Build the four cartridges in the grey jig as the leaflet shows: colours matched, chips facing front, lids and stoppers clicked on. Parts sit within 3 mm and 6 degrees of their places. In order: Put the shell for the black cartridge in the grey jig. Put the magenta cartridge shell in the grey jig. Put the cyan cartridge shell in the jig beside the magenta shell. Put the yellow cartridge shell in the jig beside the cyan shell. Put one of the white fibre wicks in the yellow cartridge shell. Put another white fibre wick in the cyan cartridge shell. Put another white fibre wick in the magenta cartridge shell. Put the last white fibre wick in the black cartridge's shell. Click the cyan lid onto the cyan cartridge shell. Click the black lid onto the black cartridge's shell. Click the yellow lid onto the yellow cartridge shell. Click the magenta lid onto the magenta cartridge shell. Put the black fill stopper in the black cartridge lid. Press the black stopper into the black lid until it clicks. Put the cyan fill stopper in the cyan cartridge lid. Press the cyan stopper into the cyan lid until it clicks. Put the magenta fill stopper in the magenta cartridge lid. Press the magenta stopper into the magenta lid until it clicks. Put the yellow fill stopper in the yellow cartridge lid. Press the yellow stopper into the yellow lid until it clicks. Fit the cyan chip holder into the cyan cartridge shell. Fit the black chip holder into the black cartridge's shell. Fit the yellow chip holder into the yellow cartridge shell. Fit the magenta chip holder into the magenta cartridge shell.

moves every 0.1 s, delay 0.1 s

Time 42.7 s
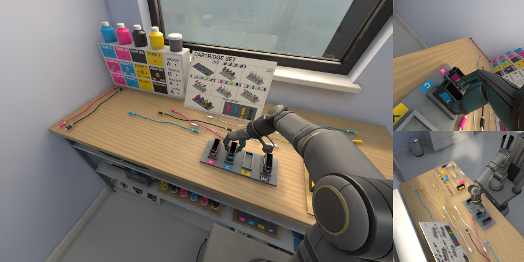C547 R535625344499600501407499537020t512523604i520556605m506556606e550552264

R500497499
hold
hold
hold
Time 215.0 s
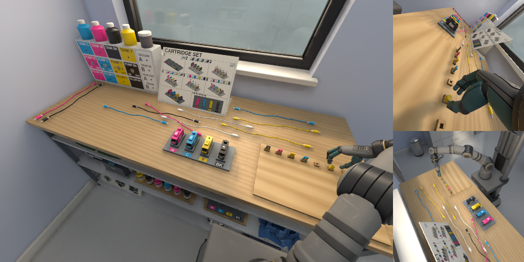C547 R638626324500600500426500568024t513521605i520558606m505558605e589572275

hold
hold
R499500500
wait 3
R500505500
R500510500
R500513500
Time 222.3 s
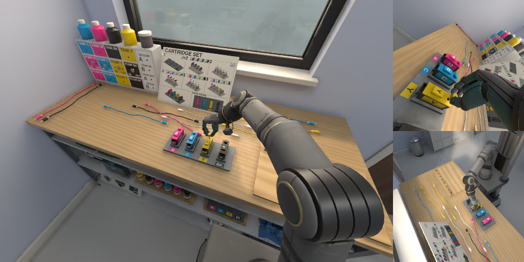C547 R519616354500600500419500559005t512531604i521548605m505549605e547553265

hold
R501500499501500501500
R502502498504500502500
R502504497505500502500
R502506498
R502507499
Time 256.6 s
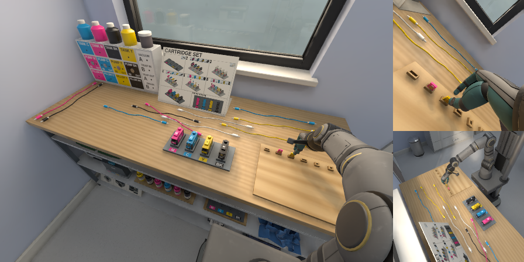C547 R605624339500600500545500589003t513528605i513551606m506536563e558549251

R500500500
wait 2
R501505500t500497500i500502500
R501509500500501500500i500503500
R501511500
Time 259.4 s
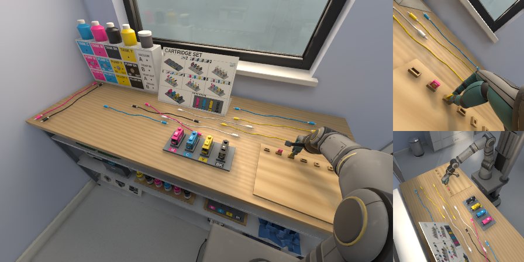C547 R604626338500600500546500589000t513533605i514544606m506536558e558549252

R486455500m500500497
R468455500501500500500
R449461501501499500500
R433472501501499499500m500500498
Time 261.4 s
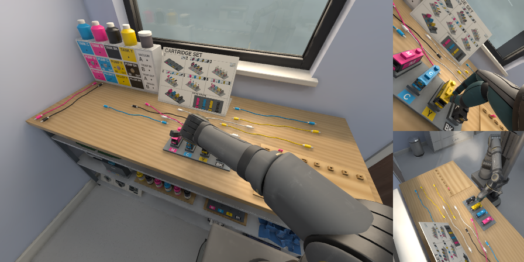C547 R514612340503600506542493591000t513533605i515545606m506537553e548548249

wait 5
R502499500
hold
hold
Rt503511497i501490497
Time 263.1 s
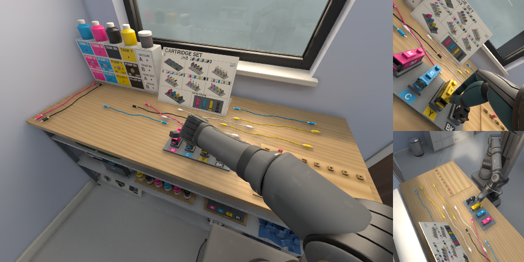C547 R514613340502600506542493591000t513532605i514543605m506537553e548548249

Rt500508498i501496499
hold
hold
hold
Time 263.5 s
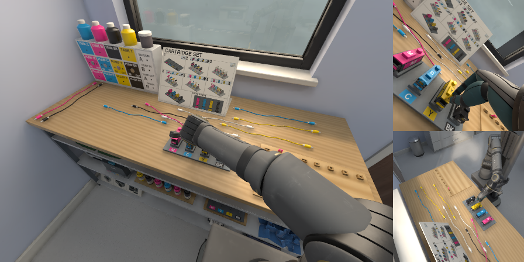C547 R514613340502600506542493591000t512532605i514545606m506537553e548548249

Rt502507498
hold
Rt503507498
hold
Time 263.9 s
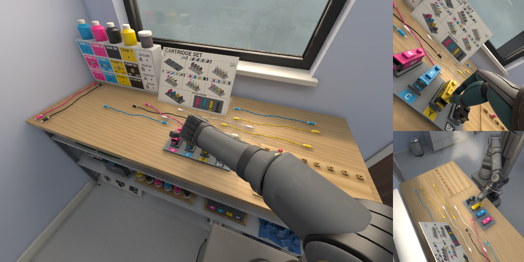C547 R514613340502600506542493591000t513533605i514545606m506537553e548548249

hold
R501501501499503501500t501507498
R501503501497507503500
R501505501496509503500
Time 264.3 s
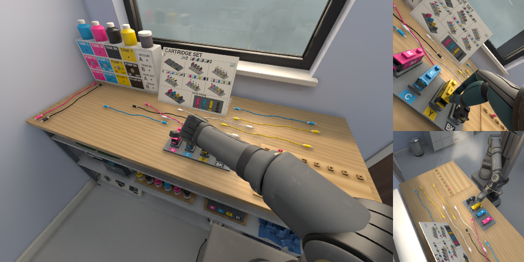C547 R514613340502600506543494590000t514533605i514545606m506537553e548548249

R501506501
R501507500
R501507500
R501507500
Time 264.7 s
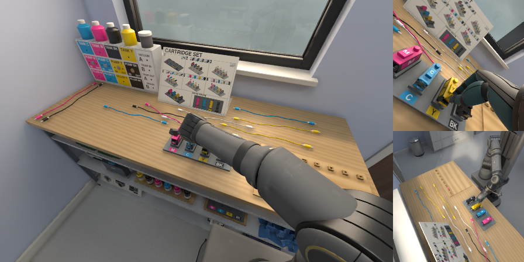C547 R514615340500600503549498587000t513533605i514545606m506537553e547549252

R501508501
R502508501
R502508501
R501499500
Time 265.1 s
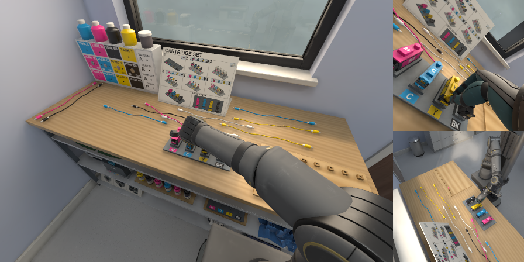C547 R514617340500600503549498587000t513533605i514545606m506537553e547549253

hold
hold
hold
hold
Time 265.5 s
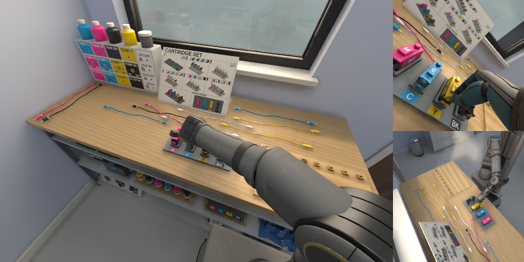C547 R514617340500600503549498587000t513533605i514545606m506537553e547549252

hold
R501493500
R501487500
R501487500
R501491500
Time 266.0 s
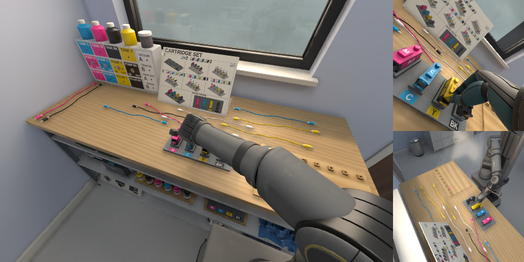C547 R514615340500600503549498587000t513533605i514545606m506537553e547549252

hold
hold
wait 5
R501500500499499498500
R500501501497497493500
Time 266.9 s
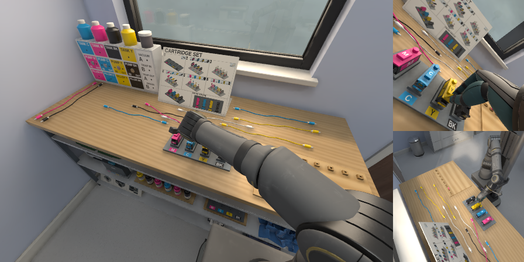C547 R514613340500600503549498587000t513533605i514545606m506537553e547549252

R500502501495495488500
R499503501494494485500
R500504500495494487500
R500505500
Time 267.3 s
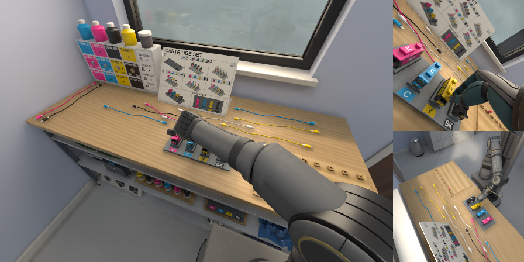C547 R514614340510599499545497589000t513533605i514545606m506537553e546550255

R501506500498498496500
R501507501
R501508501
R501507501
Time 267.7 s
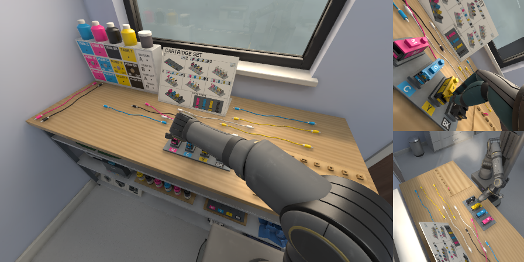C547 R514615340518598496542496591000t513533605i514545606m506537553e545550257

R501507500
R501507500
R501507500
R501505500
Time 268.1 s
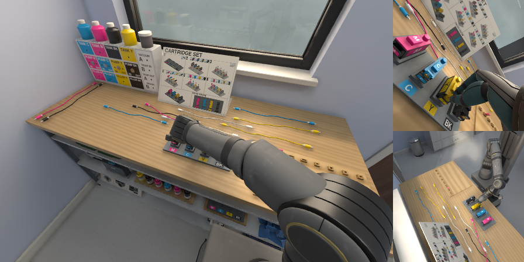C547 R514618340518598496542496591000t513533605i514545606m506537553e545551258

hold
hold
hold
Rt501506498
Rt500503499i500498499
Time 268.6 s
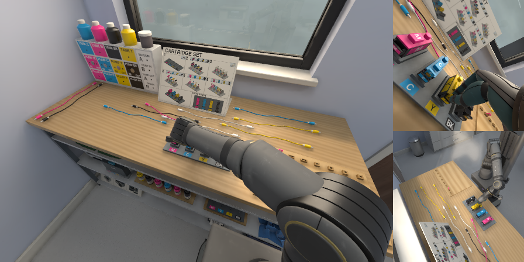C547 R514619340518598496542496591000t513533605i514545606m506537553e545551258

Rt500499500i500501500
R501500500
Rt500499500i500503501
Rt500499500i499504501
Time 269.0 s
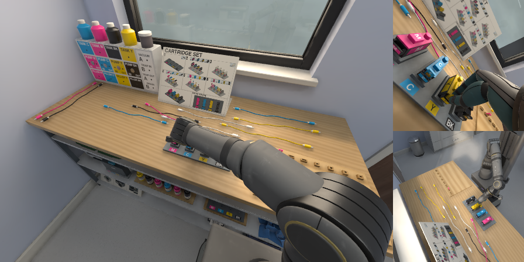C547 R514619340518598496542496591000t513530606i514544606m506537553e545551258

Rt500497499i499506500
Rt500495499i499507499m500499504
Rt500497499i499505499m500500505
Rm500500505
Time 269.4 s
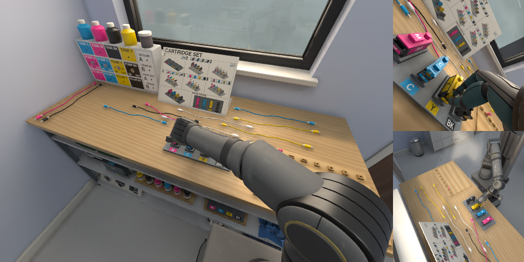C547 R514619340518598496542496591002t513528605i513548607m506537554e545551258

Rt500501500m500498504
Ri499504500m500499504
Ri499504500
Ri499505501
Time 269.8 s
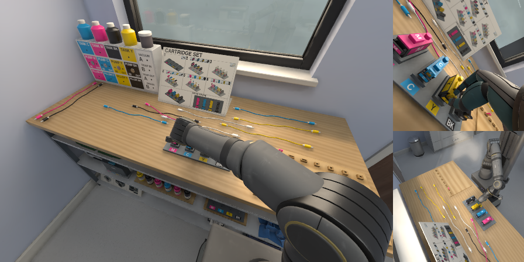C547 R514619340518598496542496591002t513527605i513549605m506536560e545551258

Rm499501501
R501498501
R501495501i499506501m500500501
R501489501m500500501
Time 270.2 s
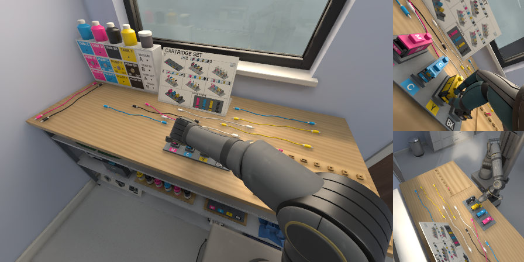C547 R514619340518598496542496591003t513528605i513550605m505537562e545551258

R503482501i499505501
R516480501
R534481502501500501500i500499500
R554486502501501503500i501497500
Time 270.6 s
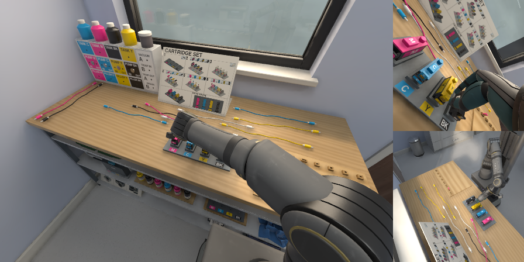C547 R516614340518598496542496591005t513528605i512555606m505537563e545550257

R567490502501501504500i501496500
R575494502501501505500
R578496503501501505500
R580498503501501505500
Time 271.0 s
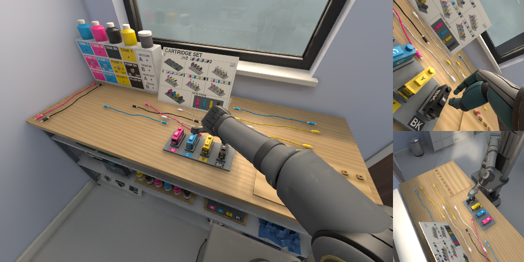C547 R536611341513599497543497590004t513528605i513551606m505537563e550548248

R580499502501501505500
R580500502502501505500
R580502502502501505500
R580506503502501505500
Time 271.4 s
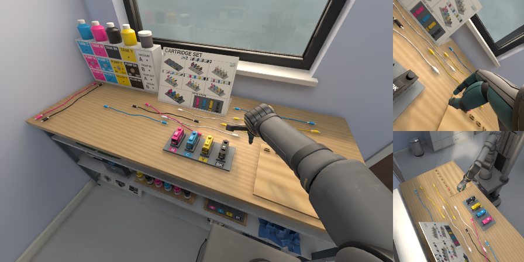C547 R561611342507600498544499590003t513528605i513551606m505537563e552547242

R579510503502501505500
R573517502501501505500
R563525502501501504500
R545528501
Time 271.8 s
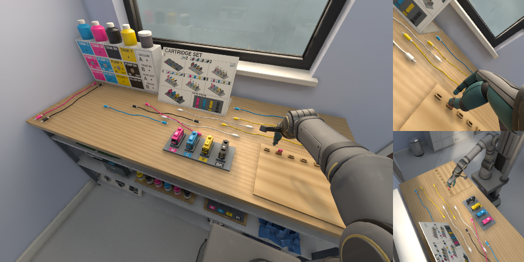C547 R585615343501600499544500590003t513528605i513551606m505537563e555548245

R527528501
R513521500
hold
hold
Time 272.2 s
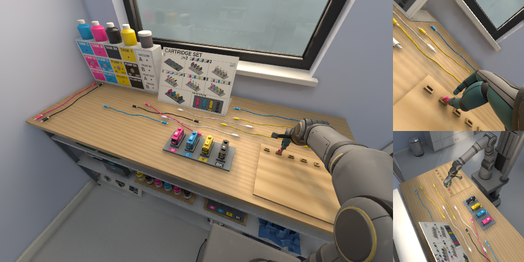C547 R594623343500600500545500589003t513528605i513551606m505537563e557548250

hold
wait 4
R499500500
hold
hold
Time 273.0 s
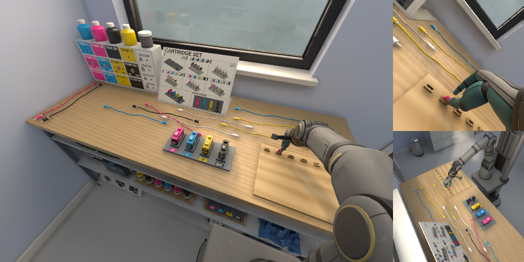C547 R594624343500600500545500589003t513528605i513551606m505537563e557548251

hold
R501505501
R501509501t500497500i499503500
R501511500
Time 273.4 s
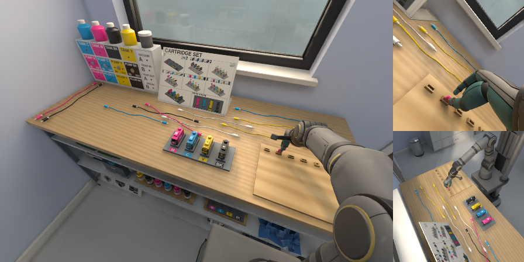C547 R593624343500600500545500589003t513528605i513551606m505537563e557548251

R500510500
R500507500
hold
hold
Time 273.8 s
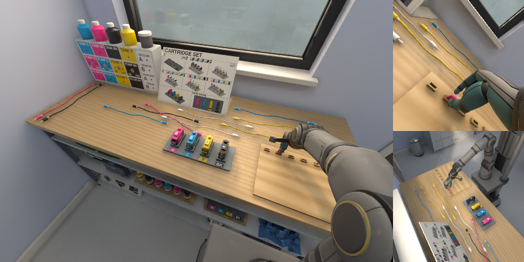C547 R593627343500600500545500589007t513525605i513553606m505537563e558549252

hold
R501500500
hold
Rt500504500i501496500
Rt500507500i501493500
hold
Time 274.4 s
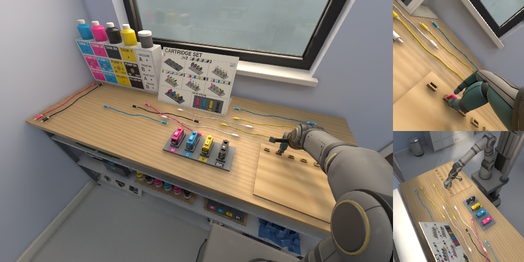C547 R593628343500600500545500589005t513526605i513552606m505537563e558549252

Rt500506500i501493500
Rt500506499i501494499
Rt500506500
Rt500504498i500495498
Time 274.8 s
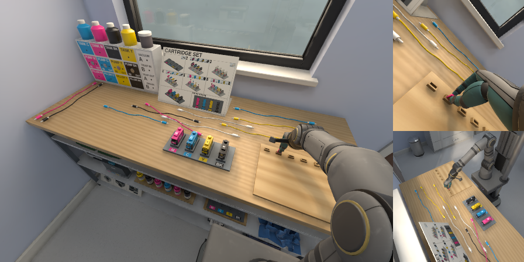C547 R593628343500600500545500589000t513532605i514546606m505537563e558549252

Rt501508497i501492497m500500498
Rt501508496i501490496m500500497
Rt501509497
Rm500500497
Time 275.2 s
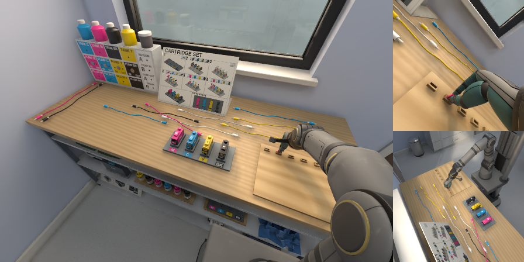C547 R593628343500600500545500589000t513533604i514545605m505537561e558549252

Rm500500497
R500498500
R500490500
R498480500m500500497
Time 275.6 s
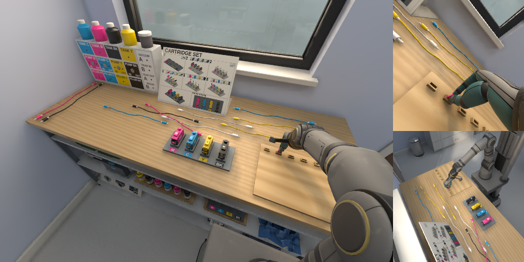C547 R593627343500600500545500589000t513533605i514544605m505537557e558549252

R489465501
R476455502501500500500
R457455504m500500498
R441461505
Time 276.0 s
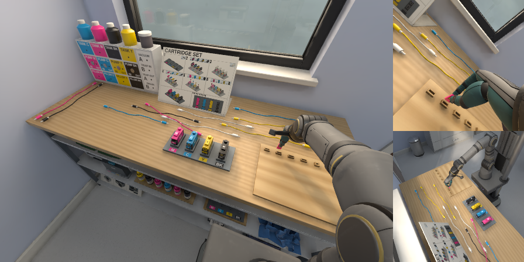C547 R589617344500600500545500589000t513533605i514544605m505537555e556548248

R428472506501499499500
R421481506m500501499
R418489506502499499500
R417494506
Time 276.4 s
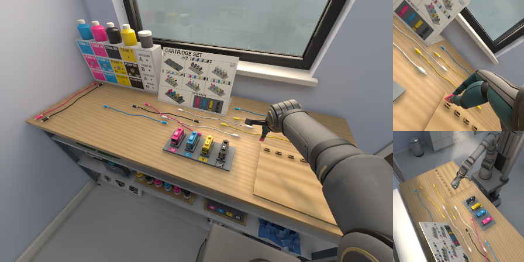C547 R566608346501600501544498590000t512533605i514544605m505537553e554547243

R416498506502499500500
R416499507
R416500507502499500500
R416500507
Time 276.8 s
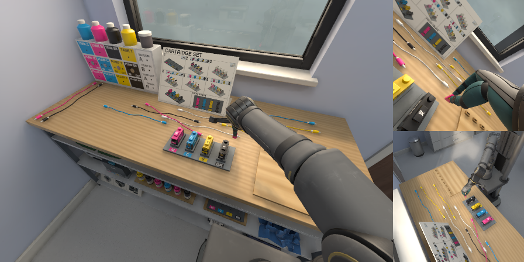C547 R540607348502600503543497590000t512533605i514544605m505538553e551548246

R416500506502499500500
R416500506
R416501506502499500500
R416503506
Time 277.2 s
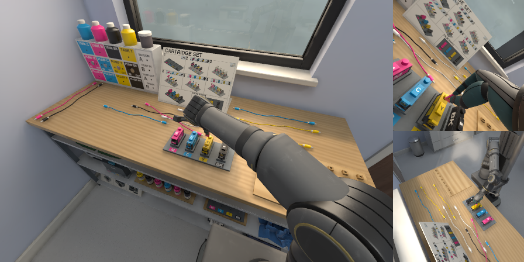C547 R513607350502600504543495590000t512533605i514544605m505538553e547550256

R421506506
R428508505
R447512503501500500500
R466515502
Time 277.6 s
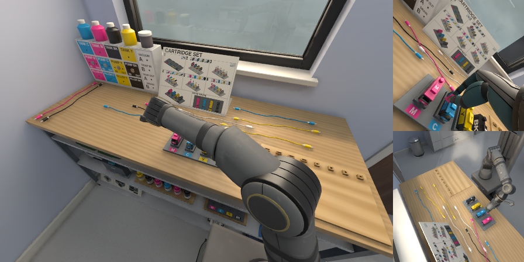C547 R488609352503600505542494590000t512533605i514544605m505538553e537557269

R483512501
hold
R498502500501499501500
hold
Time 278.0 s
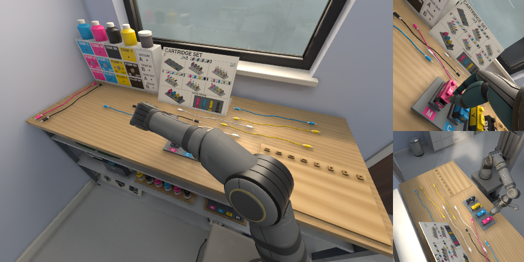C547 R482612352503600506542493590000t512533605i514544605m505538553e531561273

R501500500
hold
Rt502509497i501492498
hold
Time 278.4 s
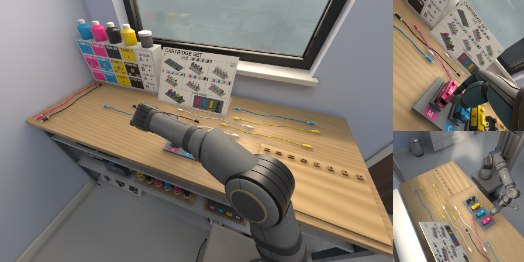C547 R482613352502600507542493591000t512533605i514544605m505538553e531561272

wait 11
R502499500
hold
hold
R501499500
hold
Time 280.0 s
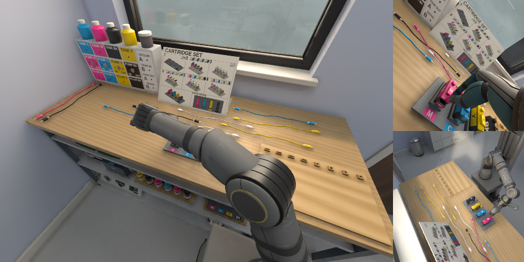C547 R482613352502600507542493591000t513533605i514545606m505538553e531561272

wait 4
R501501500501501500500
R500503499503501501500
R500505499504501501500
R500506499
R501507500
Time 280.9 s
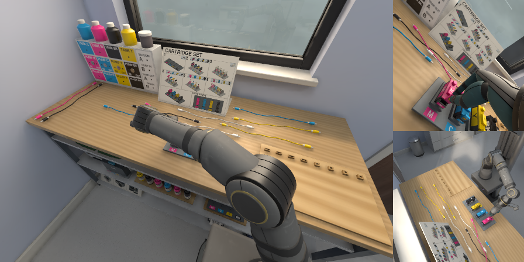C547 R482613352502600509543491590000t513533605i514545606m505538553e531561272

R501507500
R501507500
R501507500
R501507501
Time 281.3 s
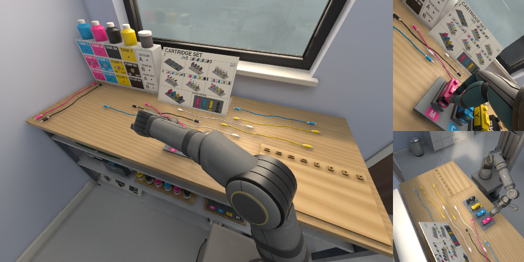C547 R482616352502599510543490590000t513533605i514545606m505538553e531561272

R501507501
R501506500
R501504500
hold
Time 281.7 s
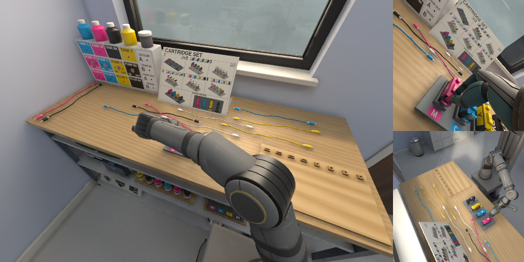C547 R482618352502599510543490590000t513533605i514545606m505538553e531561272

hold
hold
Rt501508498i501493498
R501500500t501504499i501497499
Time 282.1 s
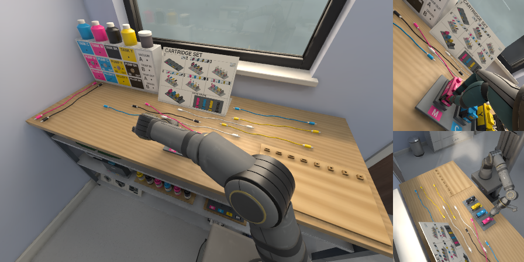C547 R482619352502599510543490590000t513533605i514545606m505538553e531561272

Rt500500499i500501500
Rt500499499
Rt500499500i499503501
Rt500499500
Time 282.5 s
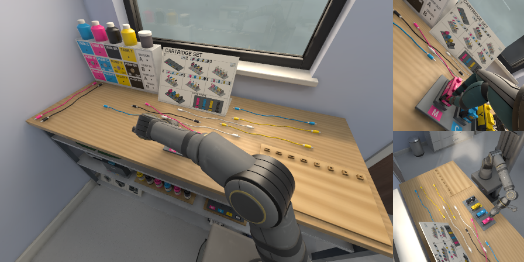C547 R482619352502599510543490590000t513530605i514544606m505538553e531561272

Rt500497500i499506500
Rt500495499i499508499m500499504
Rt500497500i499506499m500499506
Rt500499500m500498505
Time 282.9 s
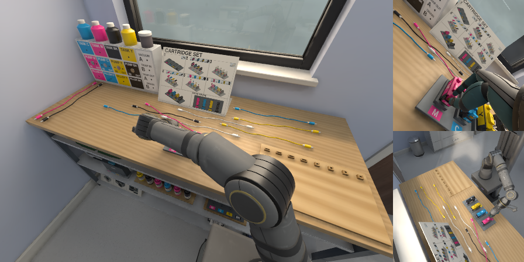C547 R482619352502599510543490590003t512527604i513549606m505537555e531561272

Rt500501500m500498504
Rm500499503
Ri500502500m500500502
R502498500
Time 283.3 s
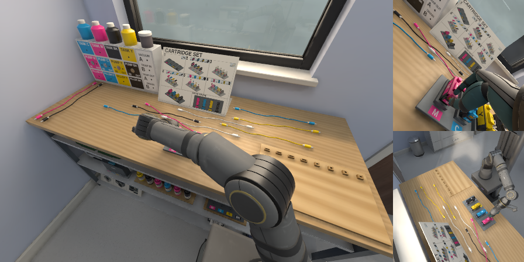C547 R481619352502599510543490590003t512527604i513550605m505535560e531561272

R501494500m500501501
R501489500i499502501m500501501
R501484500m500501501
R501481500i500500501
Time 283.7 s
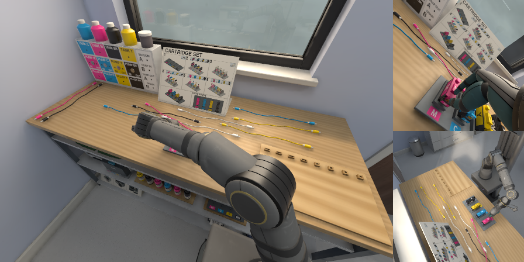C547 R482617352502599510543490590004t512527604i513552605m505536562e531561272

R501480500i500499500
R501484500
hold
hold
